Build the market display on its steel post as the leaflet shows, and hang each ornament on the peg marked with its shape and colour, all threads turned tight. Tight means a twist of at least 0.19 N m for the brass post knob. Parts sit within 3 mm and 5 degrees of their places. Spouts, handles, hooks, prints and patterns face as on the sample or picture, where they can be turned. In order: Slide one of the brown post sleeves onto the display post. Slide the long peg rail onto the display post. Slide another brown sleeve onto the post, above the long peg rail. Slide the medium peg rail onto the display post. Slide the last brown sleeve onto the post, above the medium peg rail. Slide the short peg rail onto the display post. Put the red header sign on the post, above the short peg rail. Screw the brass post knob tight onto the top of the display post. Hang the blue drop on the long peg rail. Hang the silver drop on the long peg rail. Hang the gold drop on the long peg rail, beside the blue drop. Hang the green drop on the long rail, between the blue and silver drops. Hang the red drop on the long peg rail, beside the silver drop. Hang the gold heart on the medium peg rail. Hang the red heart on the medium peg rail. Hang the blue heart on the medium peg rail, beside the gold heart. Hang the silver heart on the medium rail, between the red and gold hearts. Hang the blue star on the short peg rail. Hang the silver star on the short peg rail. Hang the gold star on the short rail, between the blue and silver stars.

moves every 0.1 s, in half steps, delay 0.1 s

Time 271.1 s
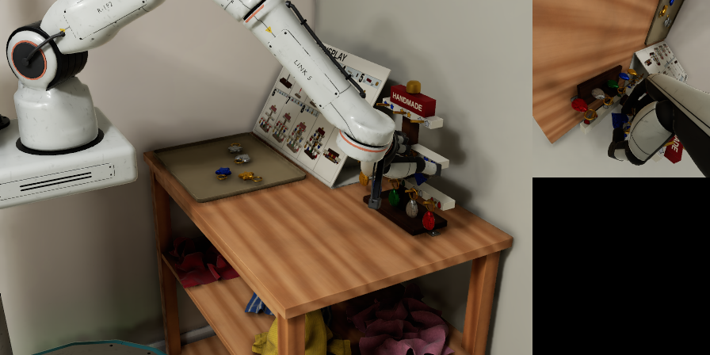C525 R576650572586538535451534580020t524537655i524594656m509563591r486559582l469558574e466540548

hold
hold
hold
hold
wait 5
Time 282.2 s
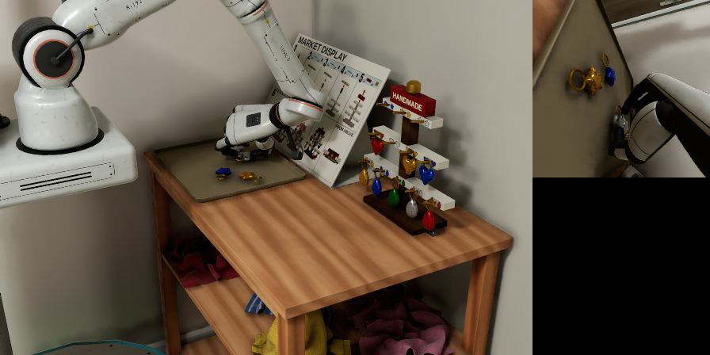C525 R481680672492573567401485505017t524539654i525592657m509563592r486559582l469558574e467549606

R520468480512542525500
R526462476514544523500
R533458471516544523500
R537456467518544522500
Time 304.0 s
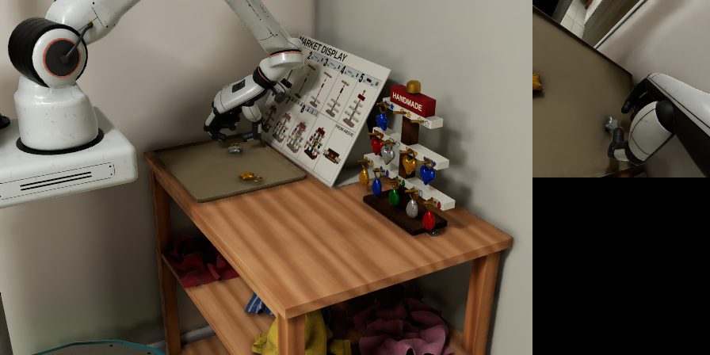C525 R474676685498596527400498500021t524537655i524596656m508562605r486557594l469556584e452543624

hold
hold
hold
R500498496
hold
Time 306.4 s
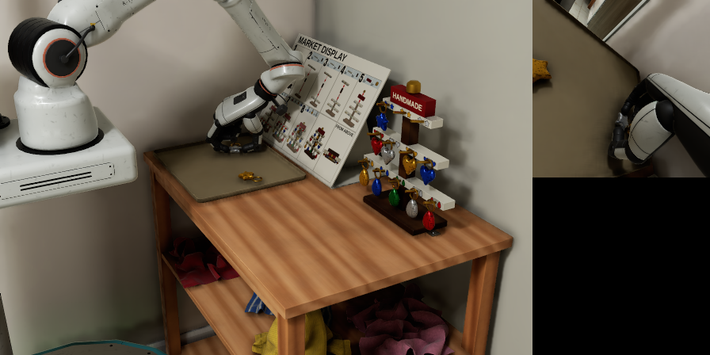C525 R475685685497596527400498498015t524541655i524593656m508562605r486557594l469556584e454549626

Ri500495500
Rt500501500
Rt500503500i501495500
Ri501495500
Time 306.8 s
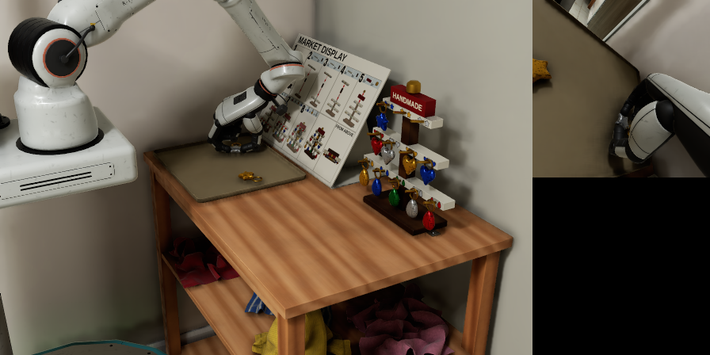C525 R475684685497596527400498498012t524542655i525589657m508562605r486557594l469556584e454549626

Rt500501500i500498500
Rt500501499i500498498m500500499r500500499
Rt500502498i500497497m501500496r500500496l501501496
Rt500503499i500497499m501500495
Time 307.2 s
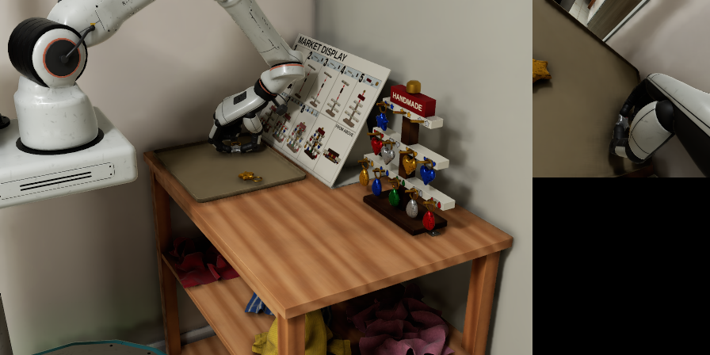C525 R475684685497596527400498498010t524543655i525587657m508562605r486557594l469556584e454549626

Rm500500495r500500496
Rm500500496r500501497l500501497
Rr500501497
hold
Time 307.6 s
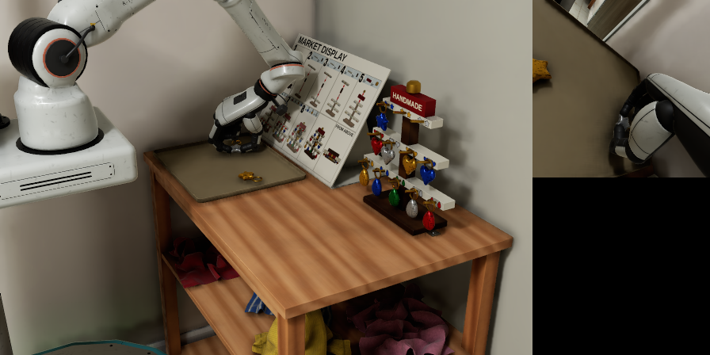C525 R475684685497596527400498498009t524544655i525587657m509562599r486557589l470557580e454549626

hold
R501482494502500500500
R507464491506502499500
R520450478513504493500
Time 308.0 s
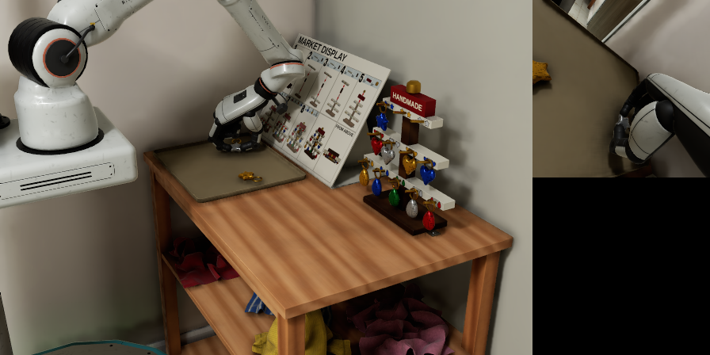C525 R475681685498596529400499499009t524544655i525587657m509562597r486558587l469557578e454546624

R534444459519506492500
R549442440525510490500
R558448427527512488500
R561454419529514486500
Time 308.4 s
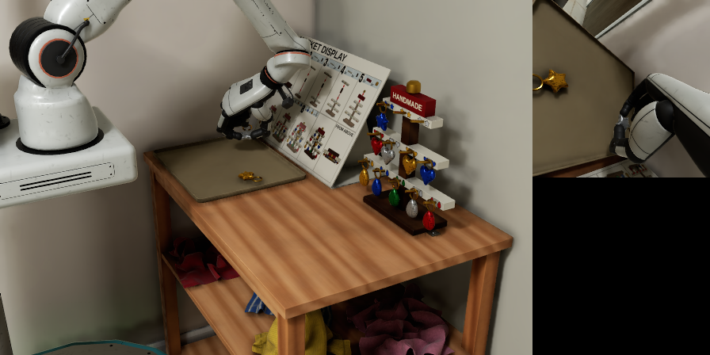C525 R486669674508589545400506506009t524544655i525587657m509562597r486558587l469557578e453532610

R564458413529516486500
R564462413529516486500
R564464413529516486500
R562468413527518484500
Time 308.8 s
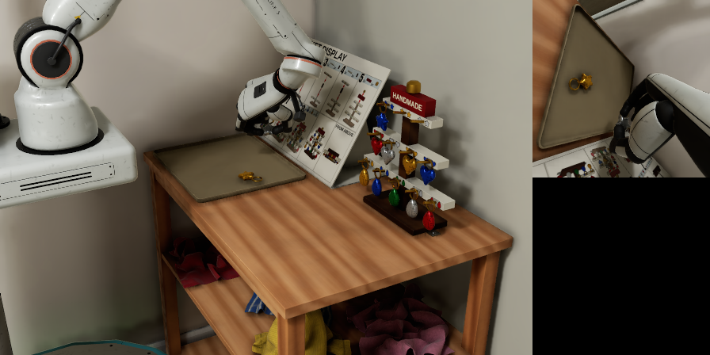C525 R501660656524574562403513521009t524544655i525587657m509562597r486558587l469557578e455525593

R562470413527520484500
R560470411527520484500t501504499i501496499m500501498r499501498l501500499
R558472415527518484500i501496498
R560472413527518484500i501495498m500501497r500501497l500500498
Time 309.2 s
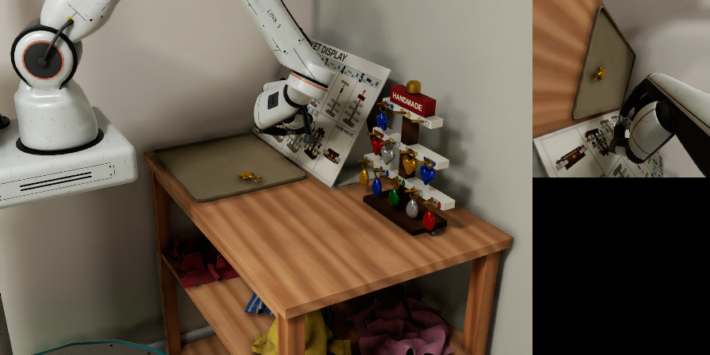C525 R515652638541556572409518538009t524544655i525586657m509563596r486558586l470557577e457524577

R558474415527520484500t501505499m500500497r500501497l500501498
R560474415528520482500t500505498m500500497l500501498
R557474417528520482500r499502498l501501498
R559476417528522482500t500504498m500500498
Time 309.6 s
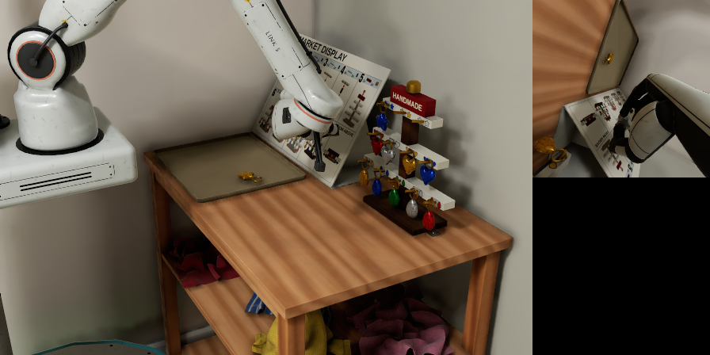C525 R528646621556537574417519553009t525544655i525586657m509563593r486559583l469558575e460526567

R557476419528522482500
R559476419528522482500
R557478421528522482500
R559478423528522482500
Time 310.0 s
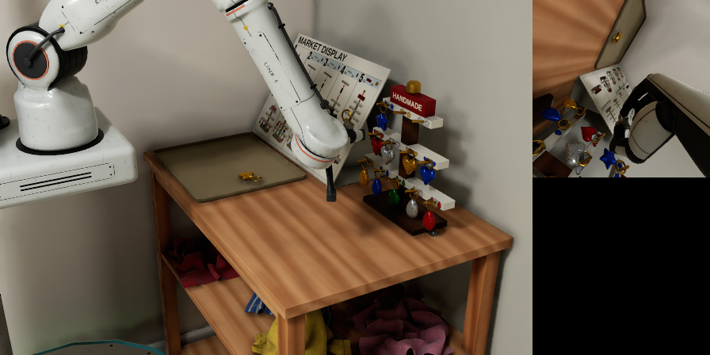C525 R544639600572511568431515571009t524544655i525586657m509563591r485560582l469559574e464536551

R559478425528522480500
R560480427530522480500
R560482429530522480500
R555484443526520480500
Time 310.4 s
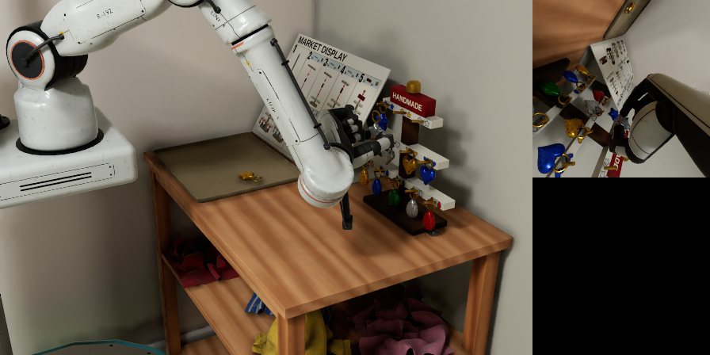C525 R558633583582488556445507583009t524544655i525586657m509563591r485560582l469559574e468548542

R548488458521518484500
R538494477517514487500
R525498492511508491500
R512500503506504497500
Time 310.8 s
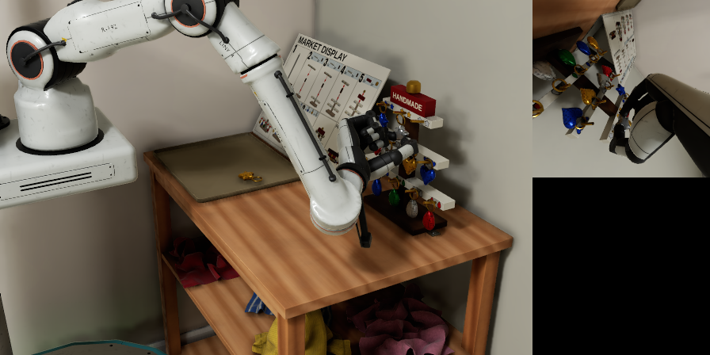C525 R567631575585474545454501589009t524544655i525586657m509563591r485560582l469559574e471558539

Rr500500499
Rt500503499i500497499m500500502r500499501l501499501
Rm500500503r500499502l501499502
R498498502500500498500t501503499m500500504r500499503
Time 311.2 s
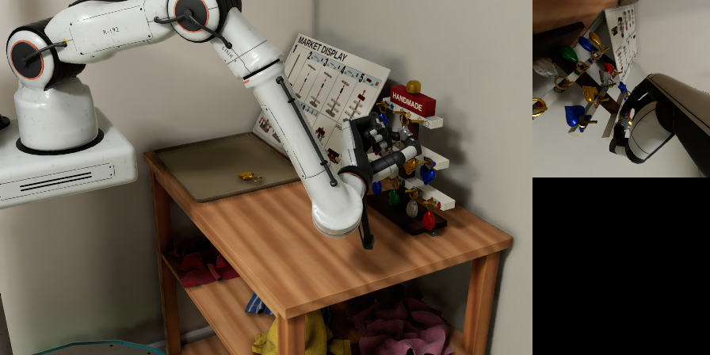C525 R568631575586473544454500589009t524544655i525586657m509563593r486559583l470558575e471558540

Rl501499502
R498498502498500502500
R500498504496500506500
R500498504495500508500
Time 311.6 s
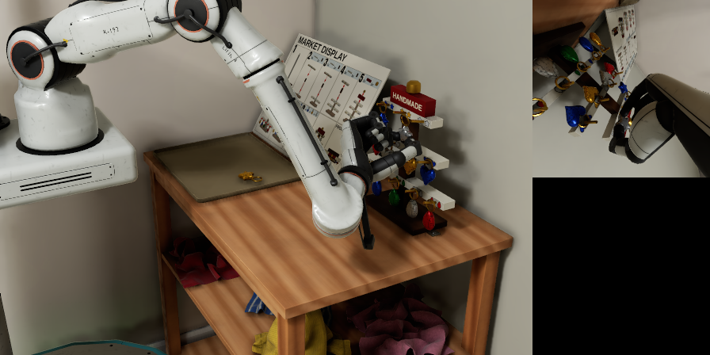C525 R568631575586474544454501589009t525544655i525586657m509563595r486559585l470557577e471558540

R502500504495500510500
R502500504493500511500
R502498504493500511500
R504500504493502509500
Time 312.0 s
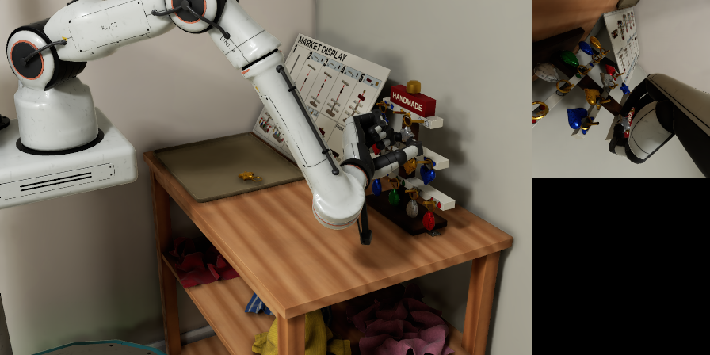C525 R569632576588483545455501589009t525544655i525586657m509563595r486559585l470557577e470554541

R505502506495500510500
R511500509497500506500
R517502512498500502500
R517508512
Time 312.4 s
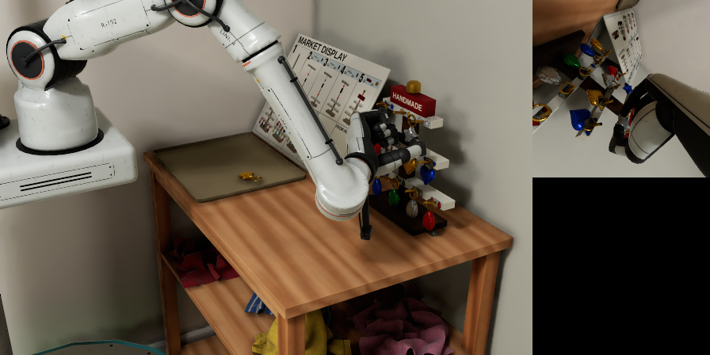C525 R571633578588488545455502589009t525544655i525586657m509563595r486559585l470557577e470553542

R511514507
R504512502
hold
R498498502
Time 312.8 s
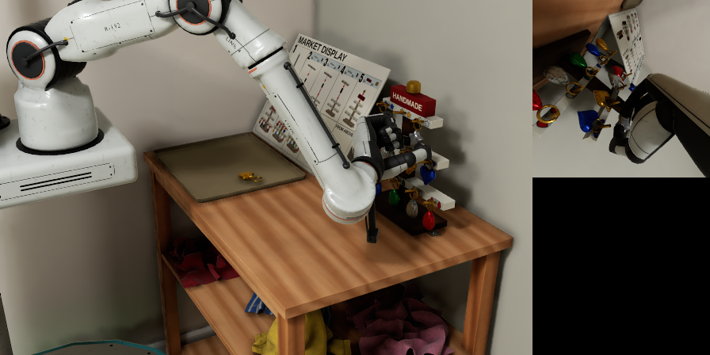C525 R574636579588488545455502589009t525544655i525586657m509563595r486559585l470557577e472556543

hold
Rt500503499i501496498m500500501
Rt500502499i500498499
Rt501500500i500500501m500500499l500500501
Rt500499500i500501500m500500499l500500501
